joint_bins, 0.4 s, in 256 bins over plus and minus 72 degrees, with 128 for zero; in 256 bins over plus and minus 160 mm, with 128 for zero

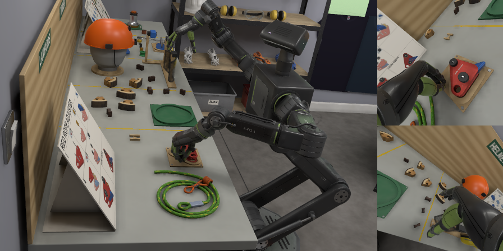R joints 123 67 -74 113 -89 104 -130, 395 -304 1080, 0 1 -100, 100 -9 0, 96, tips 15 -12 123, 21 106 124, 4 106 125, -13 107 122, -28 104 102. L joints 123 76 -118 107 98 -55 6, 476 332 881, -2 -5 -100, -91 41 -1, 0, tips 16 -43 124, 24 -53 125, 6 -50 125, -10 -42 60, -21 -40 54. Torso joints 260. Base. Camera 782 1623 1659, -21 -87 -44, -98 18 12

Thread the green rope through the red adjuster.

128 128 128 128 128 128 128 255 128 128 128 128 128 128 128 128 128 128 128 128 128 128 128 132 128 129 132 113 122 156 0 128 135 129 128 123 128 128 122 128 128 128 130 128 128 130 128 128 128 128
